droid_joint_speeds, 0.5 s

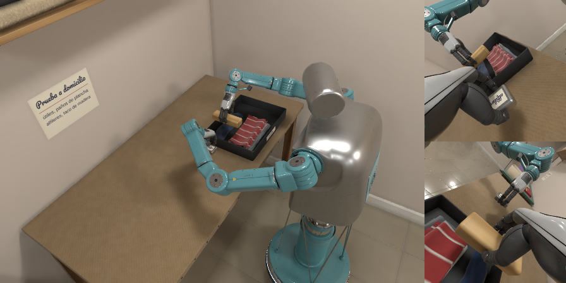R joints 82 23 -56 61 94 -85 -57, 591 -118 962, 0 0 -100, 0 100 0, 44, tips 15 19 124, 21 77 125, 4 78 124. L joints 75 26 -52 74 89 -84 -49, 562 107 942, 0 0 -100, -3 100 0, 45, tips 15 -17 124, 21 -77 125, 4 -78 125. Torso joints 268. Base. Camera -103 999 2006, 43 -60 -68, -84 -54 -6

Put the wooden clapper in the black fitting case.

[0.00, 0.00, 0.00, 0.00, 0.00, 0.00, 0.00, 0.69, 0.000, 0.000, 0.000, 0.000, 0.000, 0.000, 0.000, 0.000, 0.000, 0.00, 0.00, 0.00, 0.00, 0.00, 0.00, 0.00, 0.69, 0.000, 0.000, 0.000, 0.000, 0.000, 0.000, 0.000, 0.000, 0.000, 0.000, 0.022, -0.276, 0.001]
